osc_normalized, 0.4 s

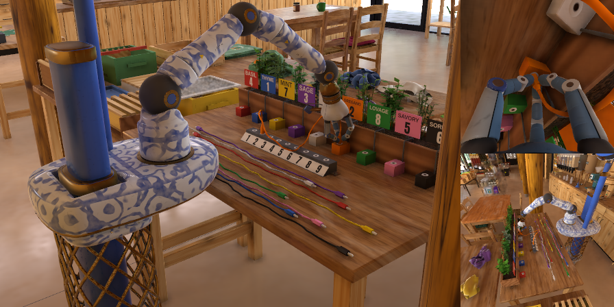R 690 -61 878, 31 1 -95, 95 -1 31, 8, tips 0 -15 144, 10 5 145, -10 5 144. Base. Camera -537 -1203 1505, 52 77 -38, 82 -57 -4

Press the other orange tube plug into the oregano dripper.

[0.000, 0.000, 0.000, 0.000, 0.000, 0.000, 0.03, 0.000, -0.138, 0.024, 0.166, 0.095, 0.041, -0.160, 0.092, 0.044, 0.000, 0.000, 0.000]
